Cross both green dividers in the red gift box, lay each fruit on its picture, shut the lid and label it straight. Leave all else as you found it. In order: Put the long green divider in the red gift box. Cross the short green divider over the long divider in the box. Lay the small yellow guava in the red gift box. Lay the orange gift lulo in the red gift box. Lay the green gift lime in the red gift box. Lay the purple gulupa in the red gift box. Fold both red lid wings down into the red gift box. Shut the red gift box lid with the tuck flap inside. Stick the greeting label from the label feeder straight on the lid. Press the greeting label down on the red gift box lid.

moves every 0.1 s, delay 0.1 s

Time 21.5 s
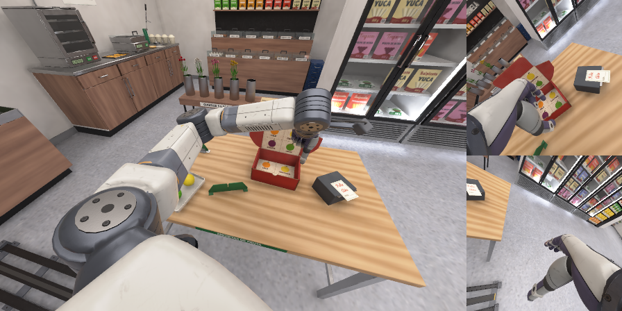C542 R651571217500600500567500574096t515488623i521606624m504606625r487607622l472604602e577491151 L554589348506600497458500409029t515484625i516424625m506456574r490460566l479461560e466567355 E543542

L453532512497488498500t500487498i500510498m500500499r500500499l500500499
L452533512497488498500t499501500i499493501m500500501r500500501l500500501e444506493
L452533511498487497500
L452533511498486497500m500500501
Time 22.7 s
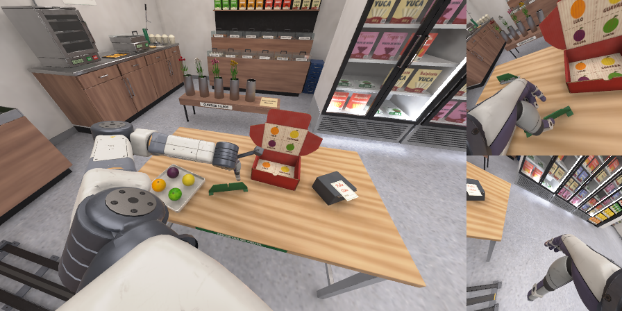C542 R651571218500600500567500574096t515488623i521606624m504606625r487607622l472604602e577491151 L500628361520598499515496401025t515481624i515425625m506457574r490460566l478461560e411568340 E543542

L491512502501493500500
hold
L500500500
hold
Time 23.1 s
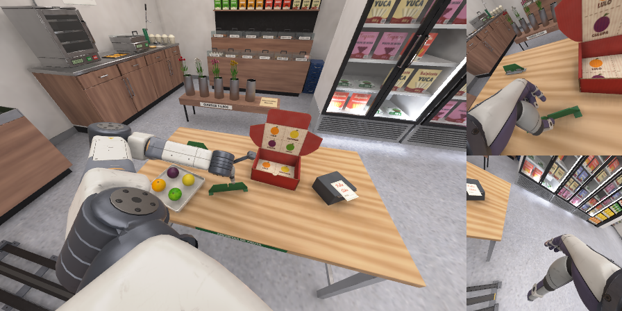C542 R651571217500600500567500574096t515488623i521606624m504606625r487607622l472604602e577491151 L495633361521598503526497404025t515481624i515425625m506457574r490460566l478461560e410569339 E543542

hold
L500508500t501494500i500505500
L500517500
L500521499t500495500
L501520500t500496500i500505500
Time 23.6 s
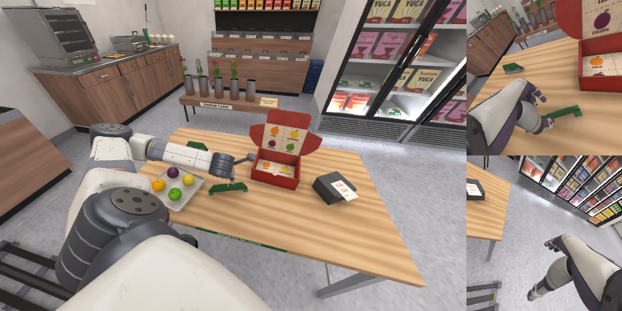C542 R651571218500600500567500574096t515488623i521606624m504606625r487607622l472604602e577491151 L495635361521598503526497404021t515479624i515427625m506457574r490460566l478461560e410570339 E543542

L500519500500499500500t500496500
L500518500i500505500
L500514499t500496500i500505500
L500511499t500496500i500505500
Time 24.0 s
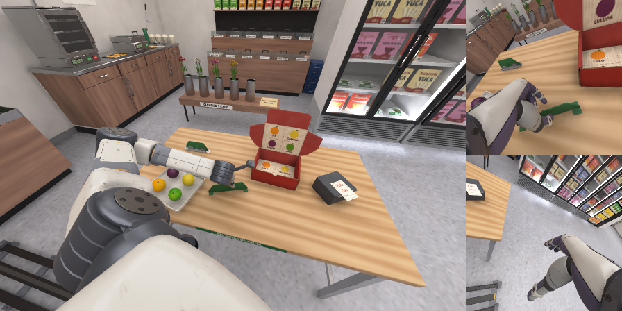C542 R651571217500600500567500574096t515488623i521606624m504606625r487607622l472604602e577491151 L495644361521598503527497404013t515473624i516433625m506457574r490460566l478461560e412573339 E543542

Lt500496500i500505500
L500502500t500496500i500505500
Lt499496500i500505500
Lt499496500i500505500
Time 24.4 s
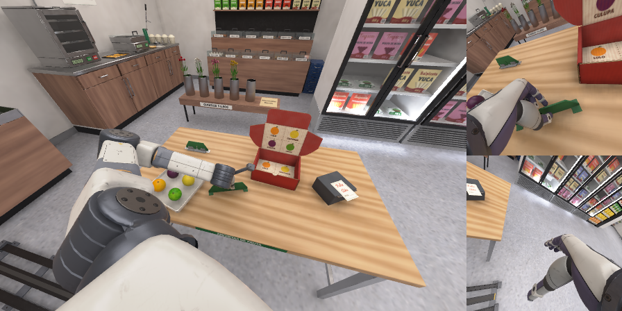C542 R651571217500600500567500574096t515488623i521606624m504606625r487607622l472604602e577491151 L495647361521598503527497404006t516469624i516438626m506457574r490460566l478461560e412575339 E543542

Lt500496500i501506500
Lt500495500i501506500
Lt500495500i501506500
Lt500495500
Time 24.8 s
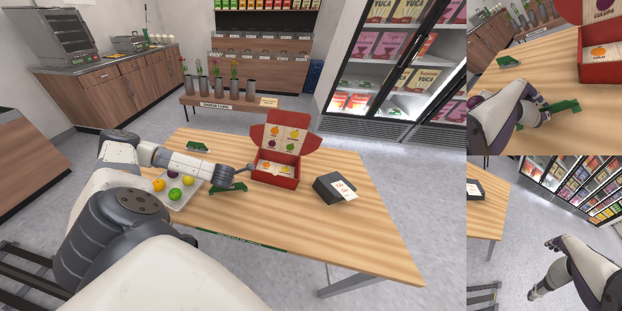C542 R651571217500600500567500574096t515488623i521606624m504606625r487607622l472604602e577491151 L495647361521598503527497404000t515463624i516445626m506457574r490460566l478461560e412575339 E543542

Lt500498499
Lt501494498i501507498m500500499r500500499l501500499
Lt501489496i501510496m500500497r500500497l501500497
Lt502487495i502511495
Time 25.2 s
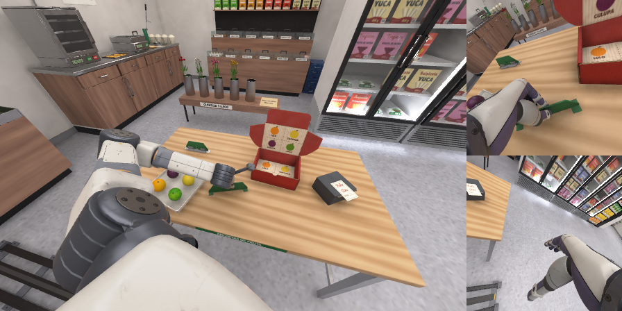C542 R651571218500600500567500574096t515488623i521606624m504606625r487607622l472604602e577491151 L495647361521598503527497404000t515463625i517448626m506457574r490460566l479461559e412575339 E543542

Lt501486496i502511496m500500497r500500497
Lt501487496i502512496m500500497r500500497l501500497
Lt501489496m500500497
L500494500i502513495m500500497r500500497
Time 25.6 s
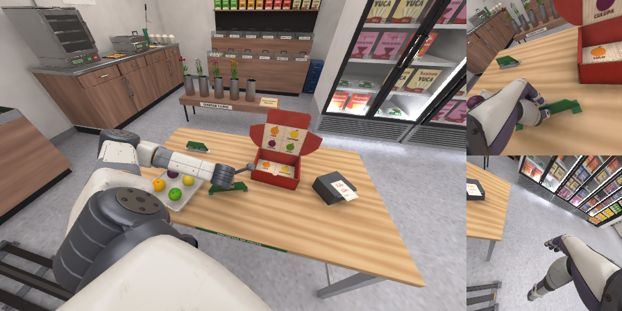C542 R651571218500600500567500574096t515488623i521606624m504606625r487607622l472604602e577491151 L495647361521598503527497404000t515461624i517448626m506456570r490460562l479461556e412575339 E543542

L500484501t502488496m500500497r500500497l500500498
L502473501500502500500
L506468502500505499500m500500497r500499497l500499498
L515467504500508499500e500488503
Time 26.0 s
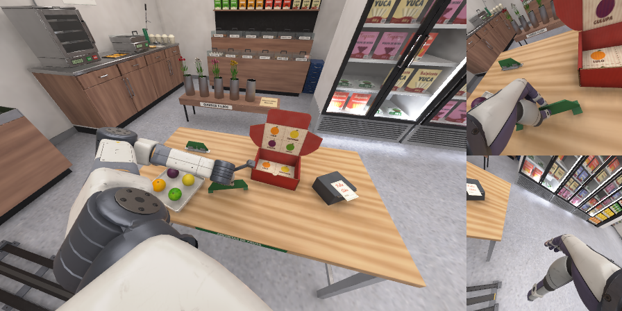C542 R651571217500600500567500574096t515488623i521606624m504606625r487607622l472604602e577491151 L495641361521598503526497404000t515461624i517449626m506456566r490460559l479461553e411572339 E543542

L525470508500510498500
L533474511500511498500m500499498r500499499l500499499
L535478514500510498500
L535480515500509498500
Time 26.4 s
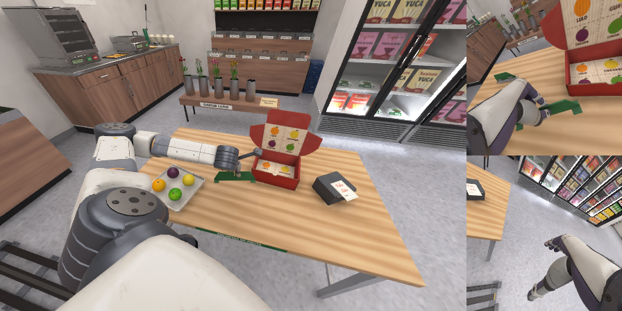C542 R651571218500600500567500574096t515488623i521606624m504606625r487607622l472604602e577491151 L504629364523597500514497401000t515461624i517448626m506456564r490459557l479460552e414570341 E543542

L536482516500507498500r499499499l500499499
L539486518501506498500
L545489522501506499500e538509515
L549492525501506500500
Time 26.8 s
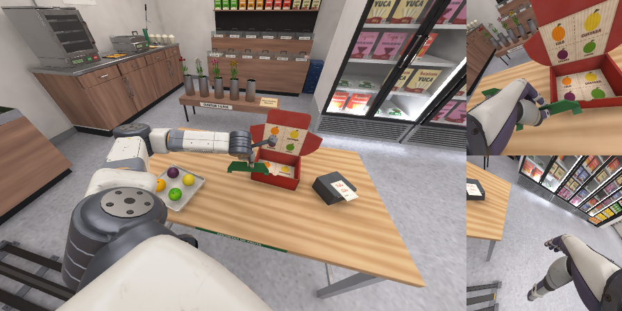C542 R651571218500600500567500574096t515488623i521606624m504606625r487607622l472604602e577491151 L519622371525597497503497400000t515461624i517448626m506455563r490458556l478458551e424574346 E543542

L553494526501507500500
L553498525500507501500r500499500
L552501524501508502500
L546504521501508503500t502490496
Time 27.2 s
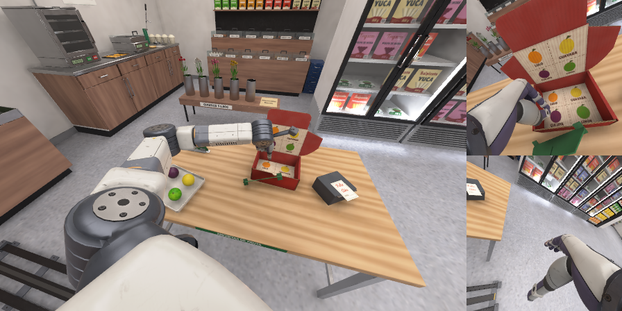C542 R651571218500600500567500574096t515488623i521606624m504606625r487607622l472604602e577491151 L537619380525597496494497400000t514459624i517451625m506455563r490458556l478458551e443578351 E543542

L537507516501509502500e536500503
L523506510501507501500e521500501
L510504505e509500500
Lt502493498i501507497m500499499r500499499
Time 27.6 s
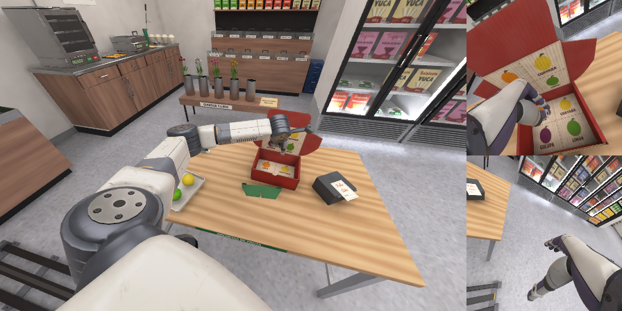C542 R651571217500600500567500574096t515488623i521606624m504606625r487607622l472604602e577491151 L555621388520598493482497402000t514460624i517450625m506455563r490457556l478458551e457579353 E543542

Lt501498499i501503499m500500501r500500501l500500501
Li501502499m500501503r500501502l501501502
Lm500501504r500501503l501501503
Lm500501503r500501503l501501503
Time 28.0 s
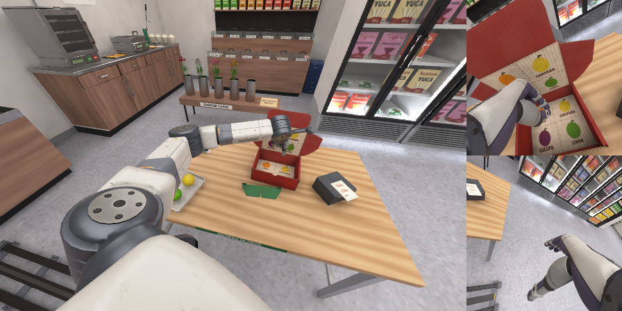C542 R651571217500600500567500574096t515488623i521606624m504606625r487607622l472604602e577491151 L556622388520598494481498402000t514461624i517450625m506455564r490457557l478458551e458579353 E543542

Lm500500502 B500500505
B501499518
Lm500500501 B501498535
Lm500500501 B501497552
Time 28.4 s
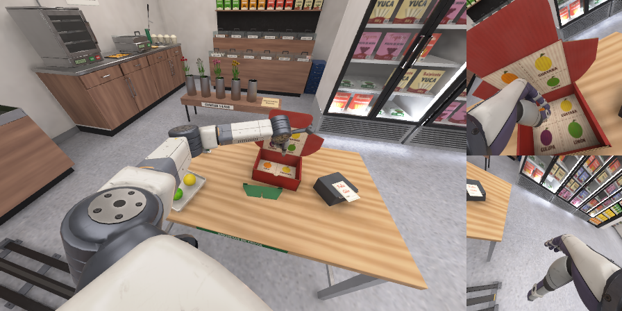C542 R651571218500600500567500574096t515488623i521606624m504606625r487607622l472604602e577491152 L556622388520598494481498402000t514461624i518449625m506456567r490458560l479459554e458579353 E543542

B502497563
B502497567
B501497562
B501497552
